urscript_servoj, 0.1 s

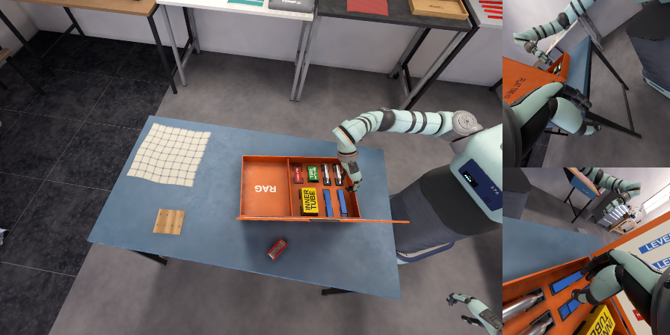R joints 105 47 -41 54 148 -122 -19, 667 -147 101, 2 0 -100, -13 99 -1, 28, tips 13 19 104, 18 60 105, 3 59 105. L joints 73 85 -24 93 158 -110 -14, 539 310 89, -1 0 -100, -11 99 0, 29, tips 12 -19 105, 18 -60 105, 3 -60 105. Torso joints 73. Base. Camera 1124 108 879, -16 -46 -87, -96 29 2
servoj([1.8265, 0.8226, -0.7146, 0.9476, 2.5818, -2.1343, -0.3354]) # right
rq_move(165) # right
set_thumb([0.013, 0.019, 0.104]) # right
set_index([0.018, 0.060, 0.105]) # right
set_middle([0.003, 0.059, 0.105]) # right
servoj([1.2797, 1.4769, -0.4253, 1.6249, 2.7586, -1.9266, -0.2440]) # left
rq_move(164) # left
set_thumb([0.012, -0.019, 0.105]) # left
set_index([0.018, -0.060, 0.105]) # left
set_middle([0.003, -0.060, 0.105]) # left
set_torso([0.073])
set_base([0.000, 0.000, 0.0000])

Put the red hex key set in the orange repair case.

servoj([1.8257, 0.8241, -0.7143, 0.9493, 2.5826, -2.1344, -0.3353]) # right
rq_move(164) # right
set_thumb([0.012, 0.018, 0.104]) # right
servoj([1.2800, 1.4772, -0.4251, 1.6268, 2.7580, -1.9255, -0.2427]) # left
rq_move(165) # left
set_base([0.003, 0.022, -0.0331])
